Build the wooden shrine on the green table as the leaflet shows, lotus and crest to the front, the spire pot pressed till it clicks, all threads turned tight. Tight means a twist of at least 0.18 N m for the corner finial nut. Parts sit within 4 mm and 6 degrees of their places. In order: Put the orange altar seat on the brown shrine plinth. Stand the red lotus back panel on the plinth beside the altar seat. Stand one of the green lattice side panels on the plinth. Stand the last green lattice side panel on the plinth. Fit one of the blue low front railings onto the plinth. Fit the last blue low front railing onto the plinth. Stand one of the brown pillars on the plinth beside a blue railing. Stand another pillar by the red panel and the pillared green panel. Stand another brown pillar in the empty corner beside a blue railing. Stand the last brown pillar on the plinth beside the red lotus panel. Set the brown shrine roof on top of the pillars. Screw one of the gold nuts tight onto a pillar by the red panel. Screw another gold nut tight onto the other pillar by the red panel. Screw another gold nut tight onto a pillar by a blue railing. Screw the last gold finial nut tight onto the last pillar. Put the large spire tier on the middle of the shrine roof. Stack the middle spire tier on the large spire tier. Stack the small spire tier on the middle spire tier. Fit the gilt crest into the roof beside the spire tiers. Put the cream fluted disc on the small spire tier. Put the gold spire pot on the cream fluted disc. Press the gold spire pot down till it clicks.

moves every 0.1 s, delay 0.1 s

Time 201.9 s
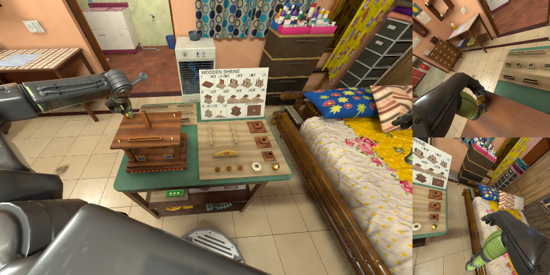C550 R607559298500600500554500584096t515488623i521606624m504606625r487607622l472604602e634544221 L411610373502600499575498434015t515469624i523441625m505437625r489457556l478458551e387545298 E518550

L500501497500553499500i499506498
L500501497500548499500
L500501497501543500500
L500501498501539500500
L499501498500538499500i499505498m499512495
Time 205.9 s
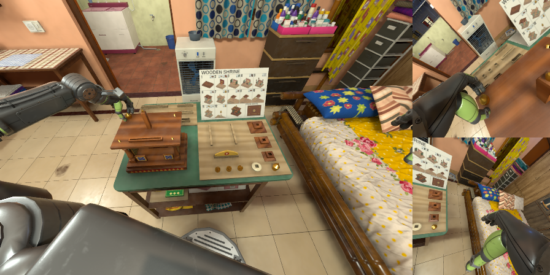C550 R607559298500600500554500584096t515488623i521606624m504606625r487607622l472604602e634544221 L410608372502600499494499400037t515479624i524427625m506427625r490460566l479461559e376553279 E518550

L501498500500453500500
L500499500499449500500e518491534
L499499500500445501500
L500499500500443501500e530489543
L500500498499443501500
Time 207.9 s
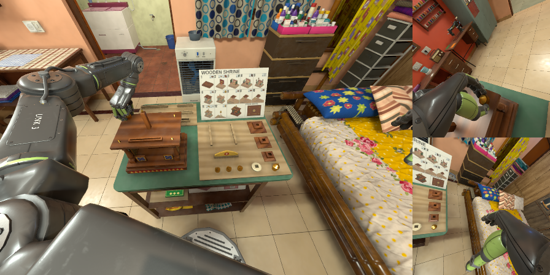C550 R606559298500600500554500584096t515488623i521606624m504606625r487607622l472604602e634544220 L411610371502600500557499582021t515472624i524436625m506435625r490460566l478461560e412549320 E518550

Lt502483495i499505498m499508497r500500497l501500497
L499499499500508500500t501489497i499504499m500505498l501500497e498496498
L500499499500530500500t501488497i499506499m500507498r500500497l501500497
L500499498500548500500r500500497
L499499498500555500500t500485495i499509498m500509497l500500498e469488477
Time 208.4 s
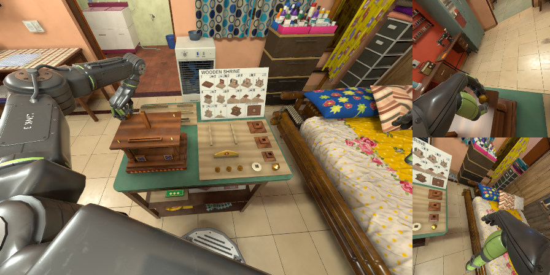C550 R606559297500600500554500584096t515488623i521606624m504606625r487607622l472604602e634544220 L411610371502600500578499562018t516469624i523436625m506436624r490460562l479461556e409547318 E518550

L499499498500557500500t500482494m499509497r500499497l500500498
L500499498500557500500t501479492i499510497m499510496l500500498
L501500499500556499500t501478492m499511496r500499497l500499498
L500500499500556499500
L500499499500557500500t500479492r500499498l500499499
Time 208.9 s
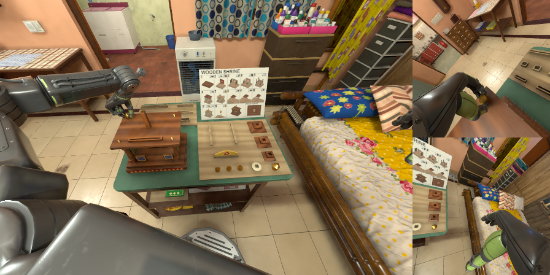C550 R607559298500600500554500584096t515488623i521606624m504606625r487607622l472604602e634544220 L410610371502600499593498463017t516469624i524437625m506437624r490459558l479460553e391545303 E518550

L500499499500557500500
L500500499500554499500
L500499499501549499500r500499499l500499499
L500499499501546499500
L500500499500542499500
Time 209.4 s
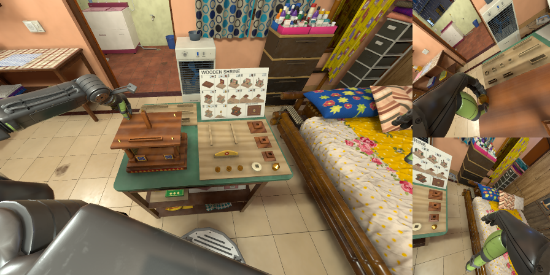C550 R607559298500600500554500584096t515488623i521606624m504606625r487607622l472604602e634544221 L411609372501600499521499402017t516468623i524437625m505437625r490458556l478459551e378551283 E518550

L500500499500539499500
L499499499500538500500
L499499499500538500500
L500500500500538500500
L500500500500539500500e508493519
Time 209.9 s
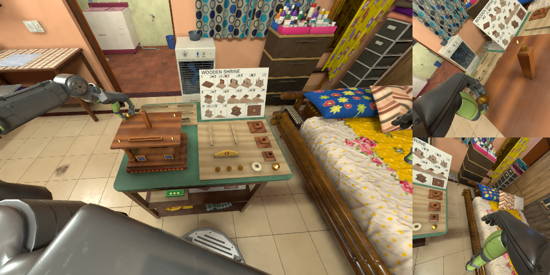C550 R607559298500600500554500584096t515488623i521606624m504606625r487607622l472604602e634544221 L410609372501600500451500413017t516468623i524437625m505437625r490457556l478458551e377553280 E518550

L500499499500541500500
L500499499500545500500
L501500499500549500500
L501499499500553500500t499479493
L501499499500556500500
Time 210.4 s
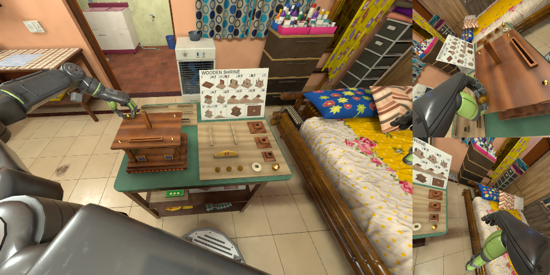C550 R607560298500600500554500584096t515488623i521606624m504606625r487607622l472604602e634545220 L410609372501600501403501475017t516469623i524437625m505437625r490457556l478458551e384551294 E518550

L501499499500556500500
L502499499499549500500
L502499498499528501500
hold
L499499497500502501500
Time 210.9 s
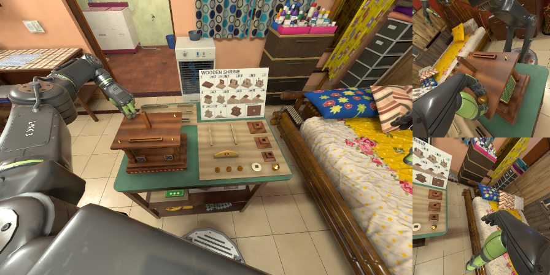C550 R606560298500600500554500584096t515488623i521606624m504606625r487607622l472604602e634545220 L411610372503600501412502548017t514469624i524437625m505436625r490457556l478458551e406553316 E518550

Lt500483494i499506498m500509496r499499499
Lt500486496i499505499m501508497
Lt500491497i499503499m500505498
L501499499500499501500t500498500i500501500m500502500r501501500
L500499499500498501500t500501500i500499500m499499500
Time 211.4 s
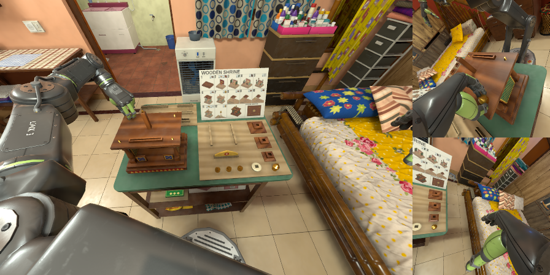C550 R607560298500600500554500584096t515488623i521606624m504606625r487607622l472604602e634545220 L411610372502600501413501549018t514470624i524437625m506436625r490457556l478458551e407553317 E518550

L499499498500497500500t500503500i500496500m500497500
Re500500500 L499499498500491500500t500506500i500493500m500493500r500500501l500500501e490496493
L500498499500472500500t501509500i500491500m500491500r500501502l500501504
L500496499500455500500t501507500i500494500m500494500r500502506l500501503
L499496497501447500500t501503500r499501504l501502505
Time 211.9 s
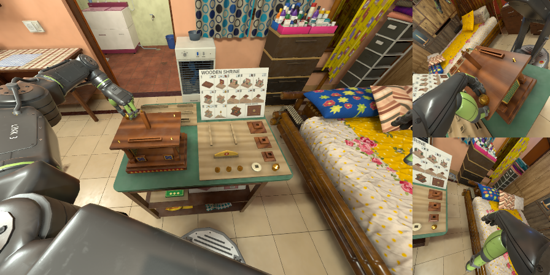C550 R606560298500600500554500584096t515488623i521606624m504606625r487607622l472604602e634544219 L410609372501600500402501522034t514478624i524429625m506428625r491458557l478459553e400551311 E518550

L499496498501445500500m501500500l501501503
L500497499501446499500r499499504l500500503
L501498499501450499500l500500502
L501498499501455500500
L501497500502459500500r500500502l501500501
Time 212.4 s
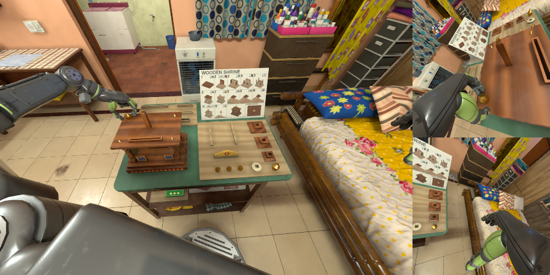C550 R607559298500600500554500584096t515488623i521606624m504606625r487607622l472604602e634544220 L410609372501600499425500433037t515479624i524427625m507427625r490459564l478460558e380552287 E518550

L501497499501460500500l501500501
L501498498501461500500r500501501
L501498499501462500500l500501501
L501499499500462500500
L500498500500460500500
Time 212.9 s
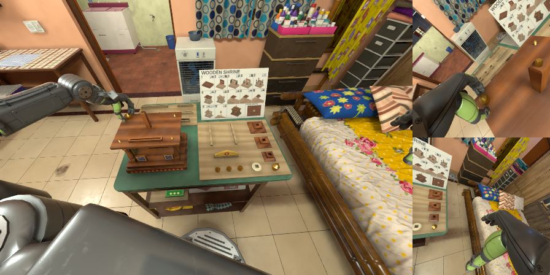C550 R607559298500600500554500584096t515488623i521606624m504606625r487607622l472604602e634544220 L410609372501600499488499401037t515479624i524427625m507427625r490460566l479461559e376553279 E518550

L500498500501457500500
Re499500500 L500499500501453500500e511494524
L500499499500448500500
L499498500500445501500e525489541
L500500499499444501500
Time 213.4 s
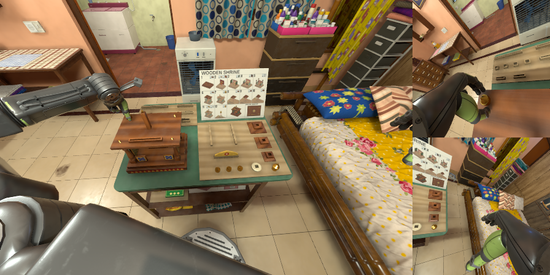C550 R607560298500600500554500584096t515488623i521606624m504606625r487607622l472604602e634545220 L410609372503600500566498425037t515479624i524427625m507427625r490460566l478461559e381551288 E518550

L500498499500442501500e534489543
L500499498499442500500
L499497499499443500500
L500498498499444500500
L500500498499443500500
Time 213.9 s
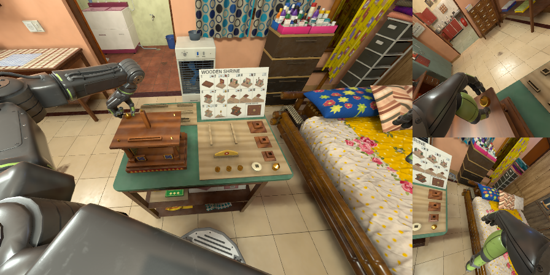C550 R607559298500600500554500584096t515488623i521606624m504606625r487607622l472604602e634544220 L410608371502600500598498520037t515479624i524427625m507427625r490460566l478461559e397546309 E518550

L500502498499443500500e537501526
L500502498499452500500e533494520
L500498499500474500500
L500498499
hold
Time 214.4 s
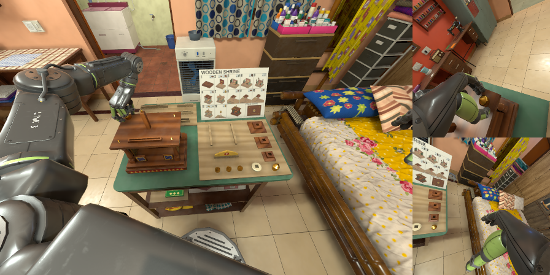C550 R606559297500600500554500584096t515488623i521606624m504606625r487607622l472604602e634544220 L410610371502600500557499582037t515479624i524427625m507427625r490460566l478461559e412547319 E518550

hold
hold
hold
hold
L499499499
hold
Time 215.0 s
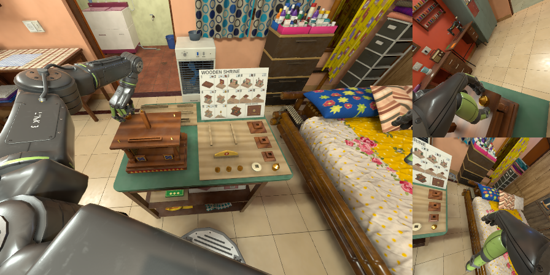C550 R606559298500600500554500584096t515488623i521606624m504606625r487607622l472604602e634544220 L410610371502600500557499582037t515479624i524427625m507427625r490460566l478461559e412547320 E518550

hold
hold
L500499499t500491500i500508500m500509500
Lt500489500i500510500m500512500
Lt500495500i500505500m500505500
Lt501495499i499500500m499500499r500500499l501500499
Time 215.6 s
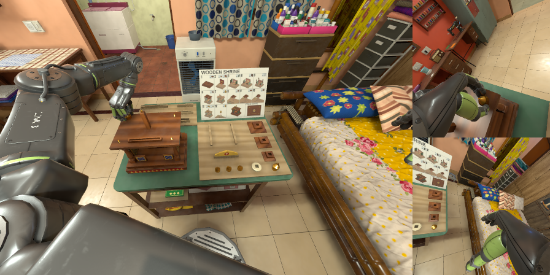C550 R606559298500600500554500584096t515488623i521606624m504606625r487607622l472604602e634544220 L410610371503600500557499582022t515472624i524435625m507435625r490460566l478461559e412547320 E518550

Lt502487495i499502498m499503497r500500497l501499498
Lt502481494i499506498m499507497l501499497
L500499499501508500500t501490497i500503499m500504498r500500497
L500499499501530500500t500493498m500505498r500500497l501500498
L500499499500548500500t499492497i499503499m500506497l500500498
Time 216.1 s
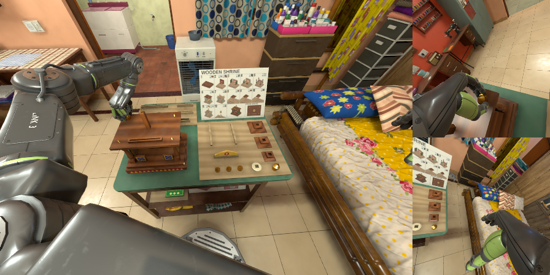C550 R606559297500600500554500584096t515488623i521606624m504606625r487607622l472604602e634544220 L410610371502600500565498576017t517467623i523436624m506434624r490460562l479460556e411547319 E518550

L500499499500556500500t499490497i499504499m500506498r500500497l500500498
L500499499500557500500t499487496i499505499m500507498l500500498e468494475
L500500499500556500500t500485494i499506498m500508497r500499497l500499498
L501500499500556500500t500484494m500509497l500499498
L501500499500557500500t500481494i499509498m500512496r500499498l500499498
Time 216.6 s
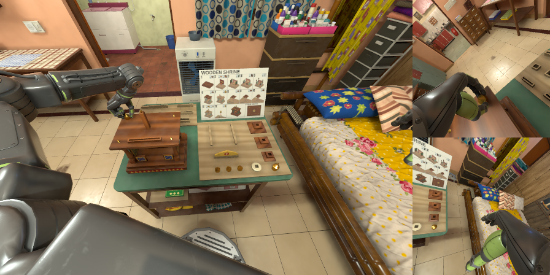C550 R606559298500600500554500584096t515488623i521606624m504606625r487607622l472604602e634545220 L410610372502600499599498483017t517467623i523436624m506435624r490459559l478460553e395544307 E518550

L500500499500556499500r500499498l500499498
L500500499500556499500t499481494
L499500499500555500500t499480493r500499499
L499500499501549500500
L499500499500544499500
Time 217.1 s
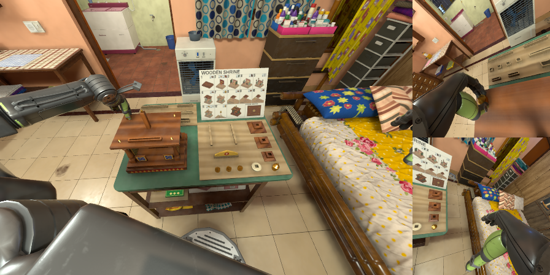C550 R607559298500600500554500584096t515488623i521606624m504606625r487607622l472604602e634545220 L410610372501600499537499407016t516468623i523438624m506436624r490458556l478459551e380550287 E518550

L498500499500540499500
L498500500500538499500
L498500500500537499500
L499500500500536499500
L499500500499536499500
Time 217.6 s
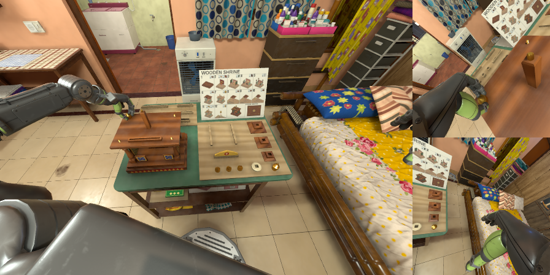C550 R607560298500600500554500584096t515488623i521606624m504606625r487607622l472604602e634545221 L410610372501600500465500406016t516468623i523438624m506436624r490458556l478459551e376553279 E518550

L499500500499537499500
L499500501499540499500
L499500501500544499500
L500500501500547499500
L500500500499552499500
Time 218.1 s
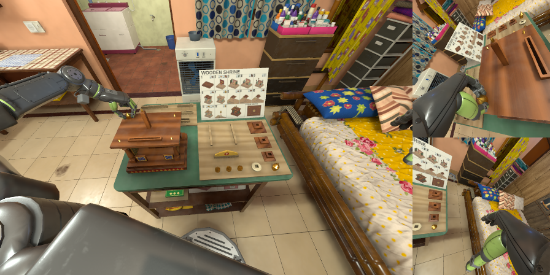C550 R607559298500600500554500584096t515488623i521606624m504606625r487607622l472604602e634545221 L410609373501600501411501454016t516467623i523438624m506435624r490458556l478459551e381551289 E518550

L501500500499555500500t498480493r500499499
L502500500499553500500
L502500500499549500500
L502500499499533500500
L502499498499515500500
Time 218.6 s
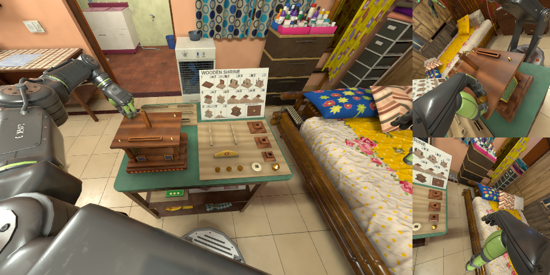C550 R607560298500600500554500584096t515488623i521606624m504606625r487607622l472604602e634545220 L410610373501600502410500544016t515468623i523438624m506435624r490457556l478458551e402553314 E518550

hold
Lt499481493
L501500499t499488496i500504499m500508497
L502500500499499500500t499495499i500502500m500503499
L502499500500498500500t500501500i500499500m500499500
